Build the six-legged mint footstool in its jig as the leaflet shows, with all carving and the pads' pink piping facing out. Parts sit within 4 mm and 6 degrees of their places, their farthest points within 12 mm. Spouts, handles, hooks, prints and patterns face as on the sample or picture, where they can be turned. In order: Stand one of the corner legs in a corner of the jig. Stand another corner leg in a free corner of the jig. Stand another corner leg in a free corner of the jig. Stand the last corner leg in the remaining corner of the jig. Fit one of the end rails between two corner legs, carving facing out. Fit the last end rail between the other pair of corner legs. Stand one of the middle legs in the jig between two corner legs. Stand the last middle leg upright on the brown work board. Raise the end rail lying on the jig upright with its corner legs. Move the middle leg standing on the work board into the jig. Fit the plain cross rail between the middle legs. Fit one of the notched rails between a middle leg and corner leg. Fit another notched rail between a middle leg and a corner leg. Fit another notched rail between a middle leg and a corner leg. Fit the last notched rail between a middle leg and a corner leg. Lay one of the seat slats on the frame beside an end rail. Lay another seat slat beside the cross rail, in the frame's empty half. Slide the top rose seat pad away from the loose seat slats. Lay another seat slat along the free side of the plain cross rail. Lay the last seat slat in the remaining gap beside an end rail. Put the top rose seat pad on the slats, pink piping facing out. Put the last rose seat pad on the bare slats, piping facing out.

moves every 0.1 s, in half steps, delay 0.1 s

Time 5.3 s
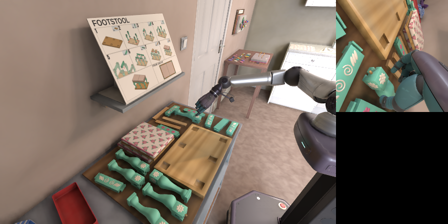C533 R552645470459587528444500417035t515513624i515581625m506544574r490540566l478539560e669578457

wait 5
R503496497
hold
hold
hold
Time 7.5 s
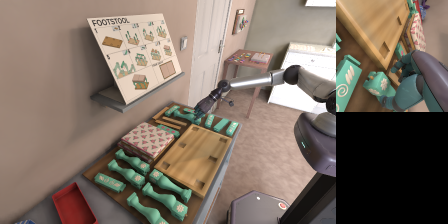C533 R549648462459587528444500417035t515513624i515581625m506544574r490540566l478539560e667577457

R500532497
R500516497
hold
Rt500506500i500495500
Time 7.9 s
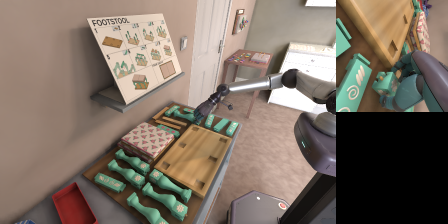C533 R549653462459587528444500417035t515513624i515581625m506544574r490540566l478539560e666582457

hold
Rt500506500i500495500
Rt500504500i500495500
Rt500504500i500495500
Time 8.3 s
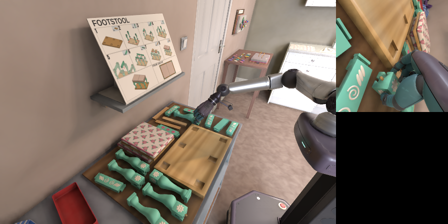C533 R549654462459587528444500417027t515518624i515576625m506544574r490540566l478539560e666582457

Ri500495500
Rt500504500i500495500
Rt499500500i500498500
Rt500503499i500496499m500500499r500500499
Rt500507499i500493499m500500497r500500497l501500497
hold
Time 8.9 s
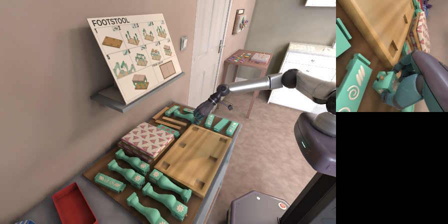C533 R549654462459587528444500417022t515521624i515571625m506543574r490540566l478539559e666582457

Rt501508499m500500497r500500497
Ri501493499m500500497r500500497l500500497
Rm500500497
Rt500507499m500500497r499500497
Rm500500497r499500497l500501498
hold
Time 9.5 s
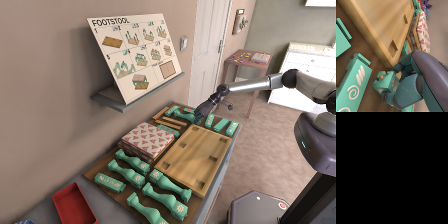C533 R549653462459587528444500417021t516522624i515571626m506544569r491540561l479539555e666582457

R501484499m500500497r500501498
R501456499499500499500
R500426500m500501498l500501499
R497404500497500497500
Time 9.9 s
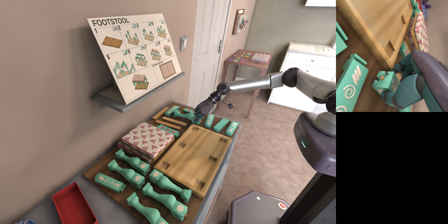C533 R549650462459587528443500418021t515522624i515571626m506544565r490541558l478540553e666580457

R494394503498500496500r500501499
R490390505498500496500e493438502
R486388506497500494500
R483390509
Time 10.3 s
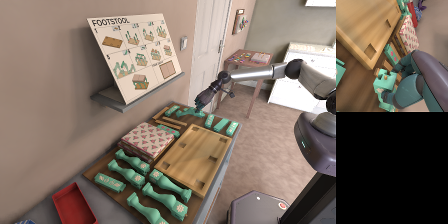C533 R548632463461588527443500418021t515522624i515571626m506545564r490542558l478541552e666569457

R478400515497500494500
R472418518495500493500
R472444515
R482470511497500497500
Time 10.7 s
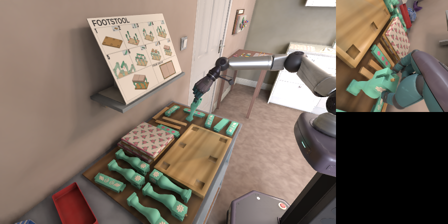C533 R544617466465590524443500418021t515522624i515571626m506545564r490542558l478541552e661560457

hold
R500494500
hold
hold
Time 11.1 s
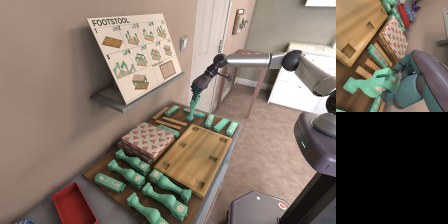C533 R542614467465591523443500418021t515522624i515571626m506545564r490542558l478541552e658558457

hold
hold
R501500499
hold
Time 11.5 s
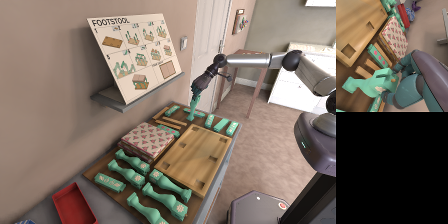C533 R542614467465591524443500417021t515522624i515571626m506545564r490542558l478541552e658558457

hold
hold
R502482480501500499500t500511498i501490498m500500501
R501466460503500497500t502521495i503480494r500500501l501500501
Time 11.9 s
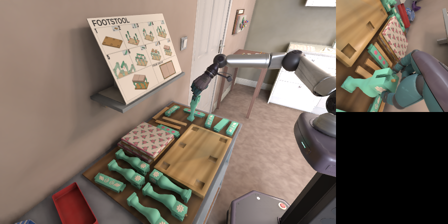C533 R542615467465591524443500418021t515522624i515571626m506545564r490542558l478541552e658559457

R503450435504498496500t503532489i505469488l501500500e505452491
R505448418503496494500t503534488i505467487m500500499r500501499e504450490
R501462407500494494500l500501499e500460492
R497482405494494497500t506533488
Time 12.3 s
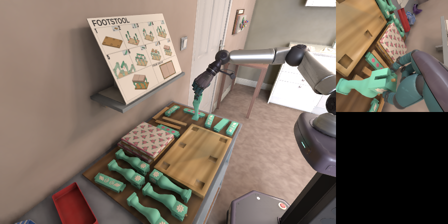C533 R543607456467591525445503417019t513524624i519570625m506545564r490542558l479541552e659552456

R492508422t507534488m500500499r500501499
R490524445494498503500l500500499
R492522471
R497514486497500503500
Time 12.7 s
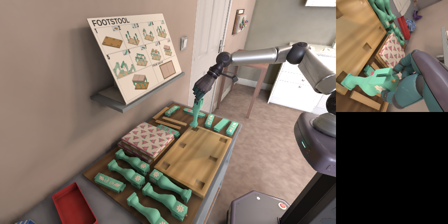C533 R542608444467592521446500416019t517523624i514570625m506545563r490543557l478542551e658549455

hold
Rt502534488r499500499
hold
hold
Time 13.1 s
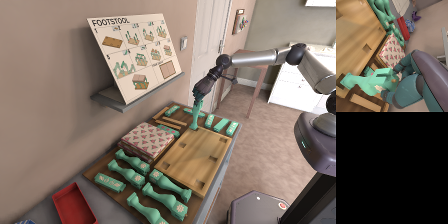C533 R541610443466592521446499416019t517523624i514570625m506545563r490543556l478542551e658550456

R501500499501498496500
R500502497501494493500
R499504499501494490500t501534487
R499506499501494490500
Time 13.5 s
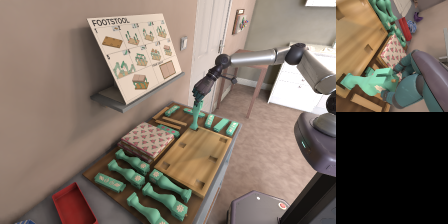C533 R541610443468592520448500415019t517523624i514570625m506545563r489543556l478542551e657550456

hold
hold
hold
hold
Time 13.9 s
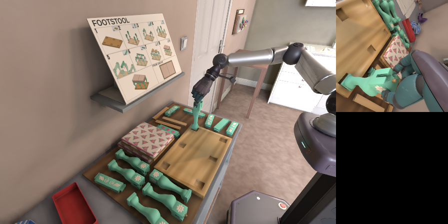C533 R541611443471594520450503414019t516523624i514570625m506545563r489543556l478542551e654550456

R506506497500502500500
R507514493
R507522493500502500500
R504522496500502500500
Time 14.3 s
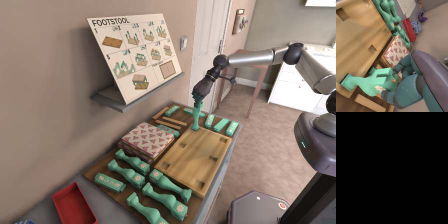C533 R541612443471594520449503414019t516523624i514570625m506545563r489543556l478542551e655550456

R503514497
Rt501533488i506467487
hold
hold
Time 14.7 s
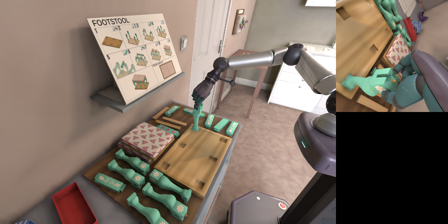C533 R542615442471594520449503414019t515523624i514570625m506545563r489543556l478542551e655551456

hold
R501502499t501518496i503483496
Rt501500500i500499500
Rt500498500i500502500
Rt500496500i500504500
Rt500491500i500509500m500499503r500499502l500499501
